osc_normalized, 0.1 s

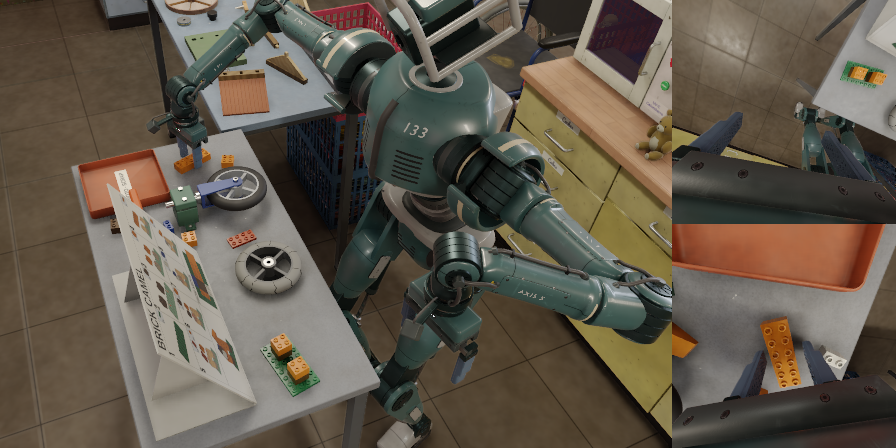R 322 -538 21, 0 -1 -100, 17 -99 1, 51. L 322 372 278, 0 0 -100, 0 -100 0, 110. Base. Camera 811 729 1129, -43 -55 -71, -82 57 5

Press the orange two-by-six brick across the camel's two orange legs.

[0.000, 0.000, 0.000, 0.000, 0.000, 0.000, 0.64, 0.000, 0.000, 0.000, 0.000, 0.000, 0.000, -1.00, 0.000, 0.000, 0.000]
